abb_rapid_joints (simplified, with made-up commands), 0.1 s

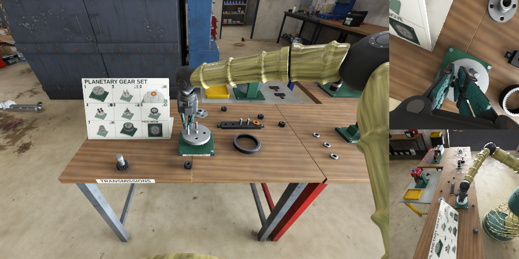R joints 113 9 68 92 107 68 57, 733 176 971, 13 5 -99, 34 -94 -1, 11. Torso joints 591. Base. Camera 132 17 1450, 75 16 -64, 20 -98 0
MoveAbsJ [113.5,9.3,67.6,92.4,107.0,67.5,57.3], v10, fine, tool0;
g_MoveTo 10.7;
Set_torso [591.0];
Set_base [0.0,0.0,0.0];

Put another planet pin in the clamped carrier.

MoveAbsJ [114.0,9.3,67.6,92.7,107.0,67.7,57.4], v20, fine, tool0;
g_MoveTo 0.0;
Set_base [-0.1,0.0,0.0];
